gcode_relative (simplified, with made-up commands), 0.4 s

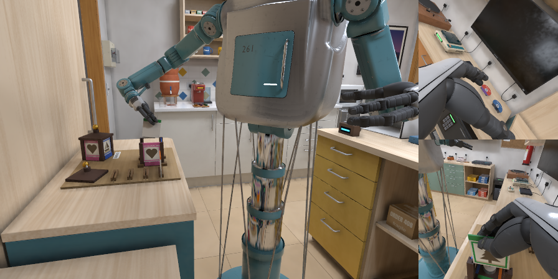R 172 -458 180, -37 49 -79, 69 72 12, 0, tips 15 40 123, 24 51 125, 6 51 125. L 328 307 326, 29 -95 -15, -94 -31 16, 96, tips 15 12 123, 21 -106 124, 4 -106 125. Base. Camera 834 395 375, -75 -62 -25, -64 77 1

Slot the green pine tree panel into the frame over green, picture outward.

T1 G91 G1 X-1.5 Y1.3 Z-4.3 A1.1 B1.1 C-0.5 S0.0
